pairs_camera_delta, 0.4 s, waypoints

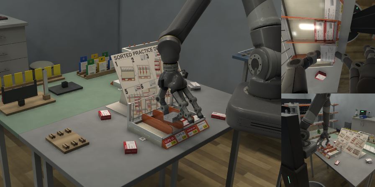R 129 78 1366, 7 96 28, 69 16 -71, 45, tips 0 -36 176, 30 112 166, 0 32 178, -30 114 166. Base. Camera 680, 3 -93 -37

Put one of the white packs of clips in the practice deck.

position x=-2 y=+3 z=+0 rotation rx=-0.3 ry=-0.5 rz=+0.5 grip=-15 thumb thumb_x=+0 thumb_y=+2 thumb_z=+0 index index_x=+0 index_y=+0 index_z=+0 middle middle_x=+0 middle_y=-4 middle_z=-1 ring ring_x=+0 ring_y=+0 ring_z=+0 | base forward=+0 left=+0 turn_left=+0.0
